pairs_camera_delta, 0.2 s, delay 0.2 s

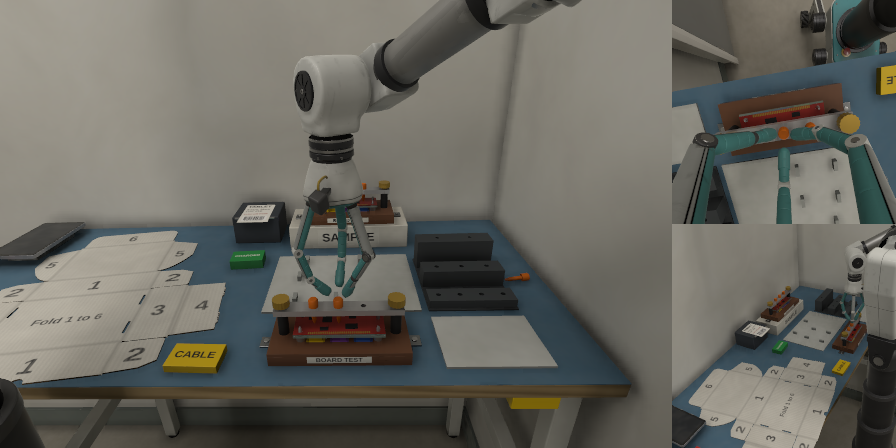R 2 97 588, 4 91 40, -75 -24 62, 20, tips 0 -17 199, 14 8 199, -14 8 199. Base. Camera 435, -4 -91 -41

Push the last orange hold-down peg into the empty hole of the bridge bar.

position x=+0 y=-4 z=-2 grip=+9 thumb thumb_x=+0 thumb_y=-4 thumb_z=+0 index index_x=+4 index_y=+2 index_z=+0 middle middle_x=-4 middle_y=+2 middle_z=+0 | base forward=+0 left=+0 turn_left=+0.0
